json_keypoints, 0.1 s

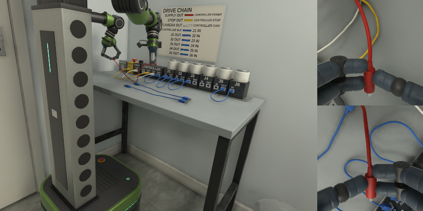R 311 -133 941, 25 11 -96, 74 62 27, 5, tips 0 -11 126, 12 11 130, -12 12 130. L 290 195 932, 21 -6 -98, -85 49 -21, 5, tips 0 11 127, 12 -11 129, -12 -12 130. Base. Camera -510 -811 1062, 76 57 -32, 62 -78 8
{"right": {"points": [280.6, -146.4, 1056.1, 301.7, -140.8, 937.4, 320.0, -125.3, 944.0], "thumb": [0.0, -10.8, 126.3], "index": [11.5, 10.7, 129.5], "middle": [-11.5, 11.7, 129.8]}, "left": {"points": [264.8, 201.8, 1049.4, 279.9, 201.2, 929.7, 301.0, 189.0, 935.0], "thumb": [0.0, 10.9, 126.7], "index": [11.5, -10.8, 129.3], "middle": [-11.5, -11.6, 129.7]}, "base": [0.0, 0.0, 0.000]}

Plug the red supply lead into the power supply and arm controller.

{"right": {"points": [285.5, -115.1, 1057.3, 308.3, -103.9, 939.6, 321.7, -90.1, 945.3], "thumb": [0.0, -0.7, 119.6], "index": [11.5, 1.8, 124.5], "middle": [-11.5, 2.2, 125.0]}, "left": {"points": [285.8, 219.6, 1049.7, 294.8, 223.8, 929.7, 308.6, 209.5, 931.9], "thumb": [0.0, 1.2, 120.8], "index": [11.5, -2.6, 125.2], "middle": [-11.5, -2.3, 125.2]}}
